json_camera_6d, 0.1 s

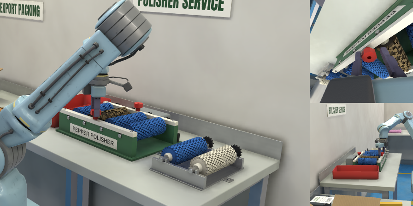R -178 29 1194, -7 97 22, -33 -23 92, 41. Camera 404, 7 -97 -22
{"arm": {"position": [-0.178, 0.029, 1.194], "rotation": [-0.943, 0.007, -0.333, -0.325, -0.234, 0.916], "gripper": 0.041}}

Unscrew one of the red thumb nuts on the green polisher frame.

{"arm": {"position": [-0.185, 0.030, 1.191], "rotation": [-0.997, -0.078, 0.027, 0.043, -0.219, 0.975], "gripper": 0.042}}
